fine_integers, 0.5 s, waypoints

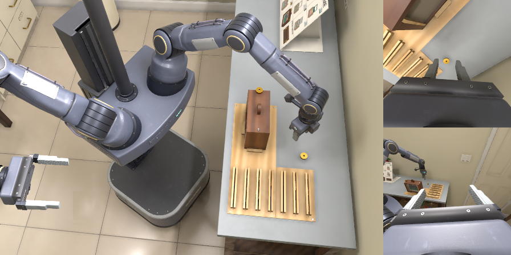R 230 -433 1313, 78 59 -21, 62 -77 16, 110. L 602 242 929, -1 0 -100, 27 96 0, 42. Base. Camera 731 -474 2169, -33 36 -87, 80 60 -6
23024,-43321,131303,-20568,-8739,-17535,11000,60195,24182,92893,-4220,-31057,32,4225,0,0,0

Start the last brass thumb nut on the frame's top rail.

23037,-43311,131303,-20556,-8752,-17547,11000,64813,22953,88245,4216,-31114,-48,4225,2,-1,-3
